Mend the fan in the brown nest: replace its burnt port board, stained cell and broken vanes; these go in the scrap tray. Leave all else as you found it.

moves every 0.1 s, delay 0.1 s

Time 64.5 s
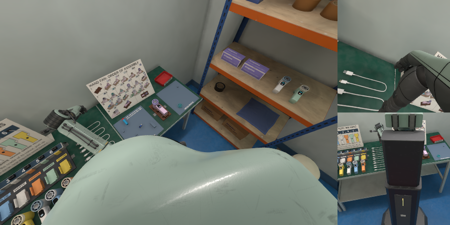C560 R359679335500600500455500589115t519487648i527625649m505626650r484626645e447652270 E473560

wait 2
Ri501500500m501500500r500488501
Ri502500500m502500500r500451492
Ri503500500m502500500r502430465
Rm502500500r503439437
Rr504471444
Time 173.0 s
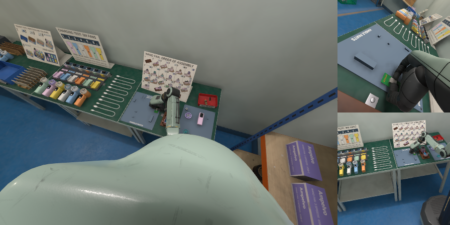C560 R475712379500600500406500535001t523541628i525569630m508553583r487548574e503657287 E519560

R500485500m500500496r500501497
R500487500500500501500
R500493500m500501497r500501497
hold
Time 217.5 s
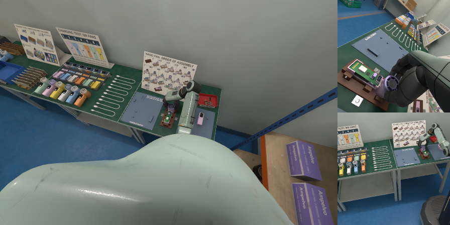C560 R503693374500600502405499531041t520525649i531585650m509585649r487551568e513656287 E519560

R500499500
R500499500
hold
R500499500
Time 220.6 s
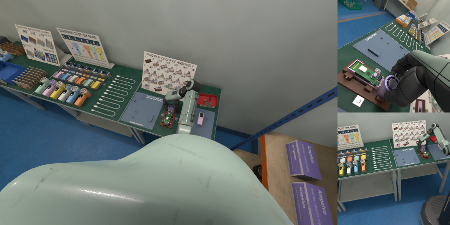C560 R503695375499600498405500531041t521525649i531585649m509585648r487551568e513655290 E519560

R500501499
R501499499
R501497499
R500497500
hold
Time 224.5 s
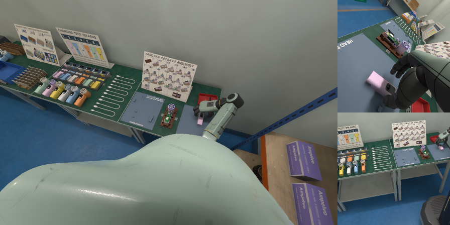C560 R559697357503599510405500530061t519516648i531596650m508596650r487548580e533653282 E519560

R499504498497500500500t500504500i500496500m500497500
R497507495495500501500i500498500m500499500
R496510494494500502500t501515499i499493499m500493499r500500497
R496513494494500502500t500501500i500498500m500498500r500501500
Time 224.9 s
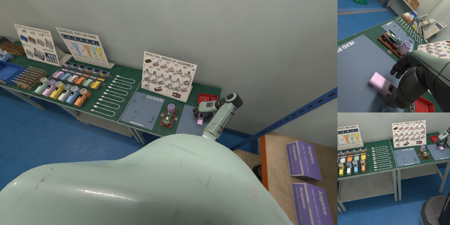C560 R558699355502600505405500530055t519519648i531594650m508594650r487548580e533653283 E519560

R498515496496500501500t500507500i499495500m500496500r500500499
R500515499t499495501i500501501m500501501r500500502
R500512500i500501500
R500509500r500500501
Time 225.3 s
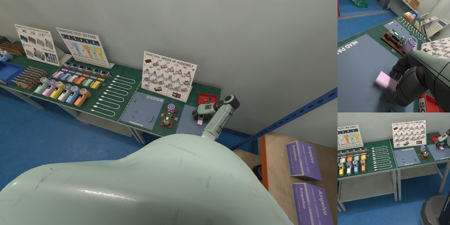C560 R557706354500600500405500530047t519524649i530590650m508591650r487548579e533653283 E519560

Rt500498500
hold
hold
Rt500505500i500497500m500496500
Rt500506500i500495500m500495500
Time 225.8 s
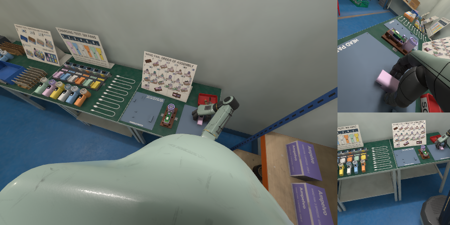C560 R557707354500600500405500530052t519521649i531592650m508591650r487548580e533653283 E519560

Rm500495500
Rt500505500i500495500m500495500
Rt500505500i500495500m500495500
Ri500495500m500495500
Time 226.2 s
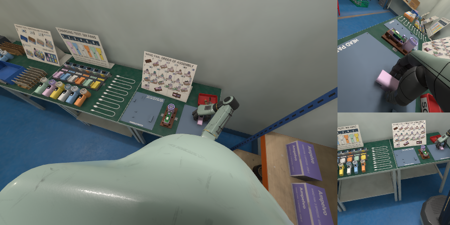C560 R557707354500600500405500530040t519527649i531586650m508586650r487548580e533653283 E519560

Rt500505500i500495500m500495500
Rt500500499i500495500m500499500
Rt501509498i500497499m500496498r500500499
Rt502519495i499493498m499492497r500500496
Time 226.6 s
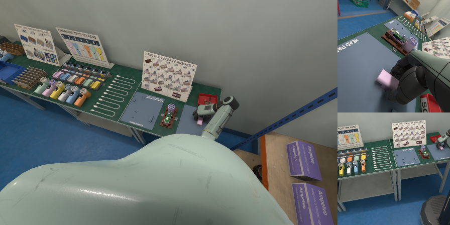C560 R557707354500600500405500530033t519529649i531582650m508582650r487548580e533653283 E519560

Rt503528492i499490497m499489496
Rt502525493r500500496
R500499500t502524493i499488497m500488496r500500497
R500497500i498487497r500500497
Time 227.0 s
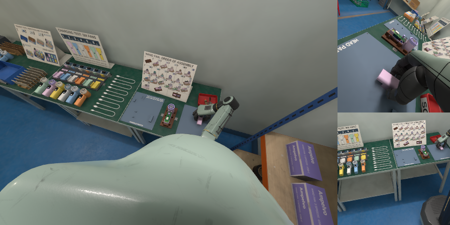C560 R557707354500600500405500530028t520533648i531581650m508581650r487549576e533653283 E519560

R500496500r500500497
R500495500r500501497
R499493499502500500500
R499489499505500499500r500501497
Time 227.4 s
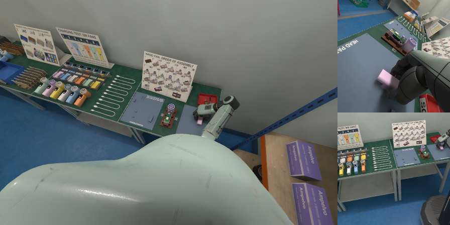C560 R557706354500600500405500530028t519533648i530580650m508580649r487549572e533653283 E519560

R500488498506500498500
R500489498505500498500r500501497
R499492499504500499500
hold
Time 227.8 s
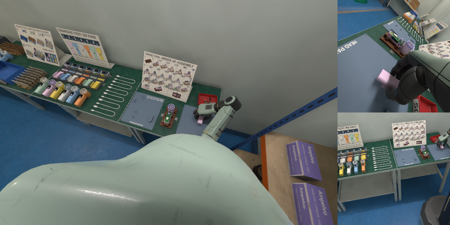C560 R557701354503600508405500530028t519533648i530580650m508580649r487550569e531655280 E519560

Rr500501499
hold
hold
R492496500
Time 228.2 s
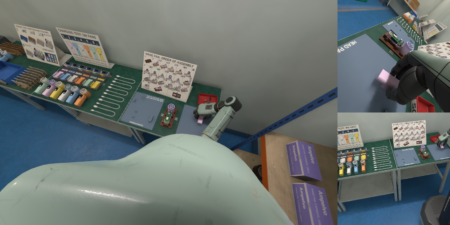C560 R557700354503599510405500530028t519533648i530580650m508580649r487551567e531655279 E519560

R483491501
R471486501499500500500
R460483501
R454483501499500501500
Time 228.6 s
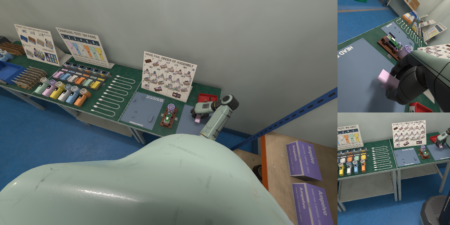C560 R549696354503600509405500530028t519533648i530580650m508580649r487551567e527657278 E519560

R451484501
R451487502499500502500
R450491502498499502500
R449493501
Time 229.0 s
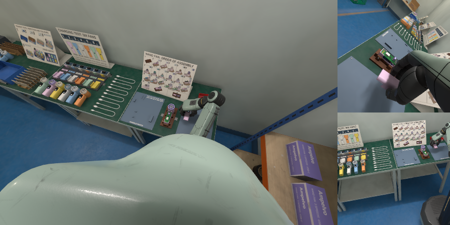C560 R528689355503600508405500530028t519533648i530580650m508580649r487551567e518660275 E519560

R449494501499500502500
R454497501
R461501502499500502500
R472508501
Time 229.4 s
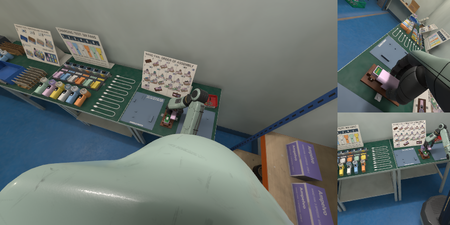C560 R506687355502600506404500529028t519533648i530580650m508580649r487551567e511662272 E519560

R484514501
R493516500
R498515500
R500510500
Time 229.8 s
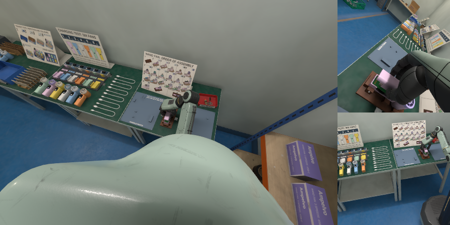C560 R497692355500600505404499529028t519533648i530580650m508580649r487551567e508662270 E519560

R500505500
hold
hold
hold
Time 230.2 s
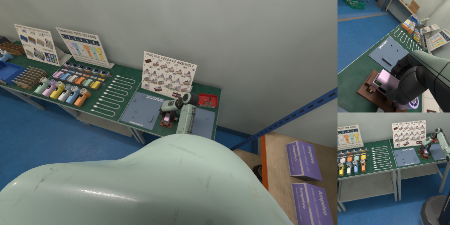C560 R497695355500600505404499529029t519532648i530581650m508581650r487551567e508663269 E519560

R500501500
R500503500501501499500
R500503500
R500502500
R500501499
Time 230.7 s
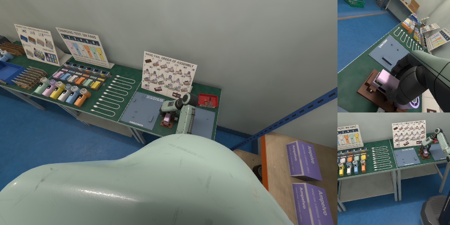C560 R497696356501600506405499530030t519532648i530581650m508581650r487551567e508663268 E519560

R500501498499500500500
R500501500497500501500
R500501502495500502500
R501501501497500504500
